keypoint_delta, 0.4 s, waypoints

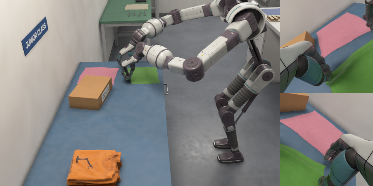R -151 1044 2236, 0 100 0, -100 0 -6, 51, tips 21 22 153, 30 94 154, 6 94 154. L -121 1033 2003, 1 100 0, 100 -1 -4, 0, tips 20 -53 153, 31 -62 155, 6 -64 154. Base. Camera 1892, -2 51 86, 100 4 0

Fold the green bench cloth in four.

R495511499505499500496499498t500500500i500500500m500500500 L500500500505500500496500500t504474489i498520491m501508496 B500500500
